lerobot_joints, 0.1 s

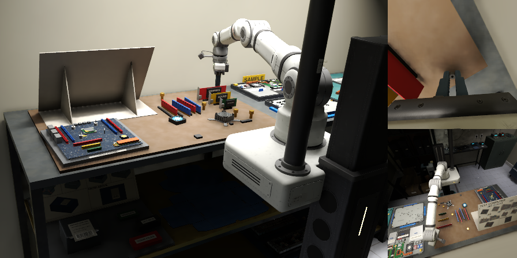R joints 15 73 36 0 70 -75, 790 -195 892, 0 -1 -100, 87 -49 0, 11. Torso joints 554. Base. Camera -696 832 1430, 78 -48 -39, -50 -86 6
{"j1.pos": 14.8, "j2.pos": 73.2, "j3.pos": 36.3, "j4.pos": -0.4, "j5.pos": 70.4, "j6.pos": -75.5, "grip.pos": 10, "t1.pos": 554.1, "forward.pos": 0.0, "left.pos": 0.0, "turn_left.pos": 0.0}

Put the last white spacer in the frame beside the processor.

{"j1.pos": 14.3, "j2.pos": 68.3, "j3.pos": 40.6, "j4.pos": -0.4, "j5.pos": 70.9, "j6.pos": -74.9, "grip.pos": 7, "t1.pos": 554.1, "forward.pos": 0.0, "left.pos": 0.0, "turn_left.pos": 0.0}
